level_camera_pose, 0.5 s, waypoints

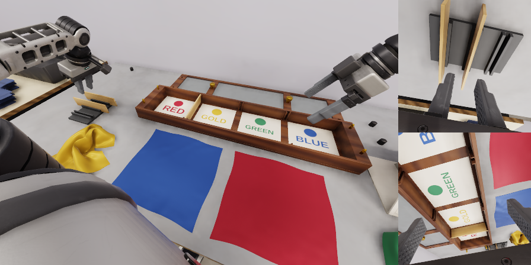R 295 242 336, -46 87 19, -38 0 -93, 110. L -432 310 534, -40 91 15, -36 -1 -93, 28. Base. Head 35 46. Camera 417, 0 72 69, 100 0 0
R574561334454587519462500407110 L392577384460591515464499407028 B500500500 E500500

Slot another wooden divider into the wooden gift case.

L388589384460591515466500406028
